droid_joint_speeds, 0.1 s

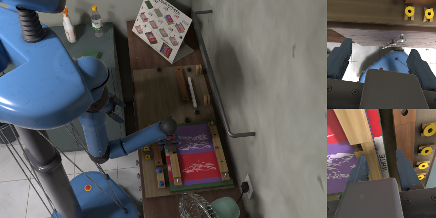R joints 30 -10 121 11 -110 101, 347 -324 85, 10 15 -98, -80 60 1, 48. L joints -45 -22 128 0 -71 0, 321 -25 107, 40 -40 -82, -71 -70 -1, 94. Torso joints 827. Base. Camera -343 -991 1547, 45 45 -77, 71 -71 0

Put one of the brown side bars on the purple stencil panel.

[-0.92, -0.19, 0.18, -0.77, -0.10, 0.57, 0.59, -0.02, 0.02, -0.01, -0.01, -0.01, 0.01, 0.00, 0.000, 0.000, 0.000, 0.00]
